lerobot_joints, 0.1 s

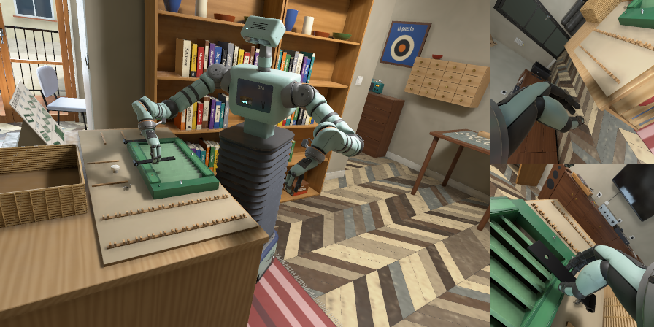R joints 51 31 -22 77 92 -91 -5, 585 -144 109, 0 1 -100, 50 87 0, 21, tips 13 22 104, 20 55 105, 6 55 105. L joints 27 62 -3 97 93 -87 21, 521 400 163, -1 0 -100, -94 34 1, 12, tips 12 -27 104, 20 -51 105, 6 -52 105. Torso joints 255. Base. Camera 1345 621 600, -82 -40 -40, -49 86 13
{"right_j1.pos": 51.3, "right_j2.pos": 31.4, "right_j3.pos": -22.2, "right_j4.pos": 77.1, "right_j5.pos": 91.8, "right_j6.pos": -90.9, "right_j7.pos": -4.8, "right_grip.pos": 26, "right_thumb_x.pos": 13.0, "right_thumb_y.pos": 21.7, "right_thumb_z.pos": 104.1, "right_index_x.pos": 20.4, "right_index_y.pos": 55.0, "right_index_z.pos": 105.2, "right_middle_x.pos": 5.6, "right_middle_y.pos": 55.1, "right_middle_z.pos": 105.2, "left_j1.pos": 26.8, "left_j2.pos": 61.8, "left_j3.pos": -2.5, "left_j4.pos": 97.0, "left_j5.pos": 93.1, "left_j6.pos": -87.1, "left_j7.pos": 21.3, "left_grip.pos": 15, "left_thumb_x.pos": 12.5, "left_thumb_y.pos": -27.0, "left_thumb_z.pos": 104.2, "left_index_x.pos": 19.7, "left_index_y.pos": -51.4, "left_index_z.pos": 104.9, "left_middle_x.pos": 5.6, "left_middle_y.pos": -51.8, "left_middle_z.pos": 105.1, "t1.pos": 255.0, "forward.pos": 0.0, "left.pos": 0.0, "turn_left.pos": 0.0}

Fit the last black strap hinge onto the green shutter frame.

{"right_j1.pos": 57.0, "right_j2.pos": 24.7, "right_j3.pos": -25.7, "right_j4.pos": 70.3, "right_j5.pos": 86.0, "right_j6.pos": -87.2, "right_j7.pos": -3.5, "right_grip.pos": 8, "right_thumb_x.pos": 14.8, "right_thumb_y.pos": 39.9, "right_thumb_z.pos": 98.4, "right_index_x.pos": 18.8, "right_index_y.pos": 46.4, "right_index_z.pos": 103.0, "right_middle_x.pos": 5.0, "right_middle_y.pos": 46.3, "right_middle_z.pos": 101.9, "left_j1.pos": 26.7, "left_j2.pos": 61.8, "left_j3.pos": -2.4, "left_j4.pos": 97.0, "left_j5.pos": 93.1, "left_j6.pos": -87.1, "left_j7.pos": 21.3, "left_grip.pos": 14, "left_thumb_x.pos": 12.6, "left_thumb_y.pos": -27.3, "left_thumb_z.pos": 104.2, "left_index_x.pos": 19.8, "left_index_y.pos": -51.5, "left_index_z.pos": 104.9, "left_middle_x.pos": 5.5, "left_middle_y.pos": -51.8, "left_middle_z.pos": 105.2, "t1.pos": 255.0, "forward.pos": 0.0, "left.pos": 0.0, "turn_left.pos": 0.0}
